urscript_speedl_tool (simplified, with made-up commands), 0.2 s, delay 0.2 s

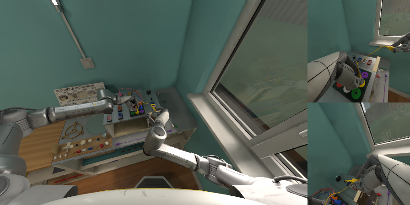R 12 521 394, -43 50 75, 87 0 50, 2, tips 16 36 135, 17 59 135, 7 49 69, -11 46 61. L -123 588 451, 43 88 -20, -50 5 -86, 0, tips 17 -40 133, 17 -62 135, 7 -48 68, -11 -47 60. Base. Head 0 49. Camera 1636, 0 75 66, 100 0 0

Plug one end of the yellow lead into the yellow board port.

right: speedl(in_tool([0.000, -0.002, -0.003, 0.00, 0.00, 0.00]), a=5)
right: rq_move(255)
right: set_thumb([0.000, 0.000, 0.000])
right: set_index([0.000, 0.000, 0.000])
right: set_middle([0.000, 0.000, 0.000])
right: set_ring([0.000, 0.000, 0.000])
left: speedl(in_tool([-0.007, 0.002, 0.021, 0.00, 0.00, 0.00]), a=5)
left: rq_move(255)
left: set_thumb([0.000, 0.000, 0.000])
left: set_index([0.000, 0.000, 0.000])
left: set_middle([0.000, 0.000, 0.000])
left: set_ring([0.000, 0.000, 0.000])
set_base([0.000, 0.000, 0.00])
set_head([0.00, 0.00])
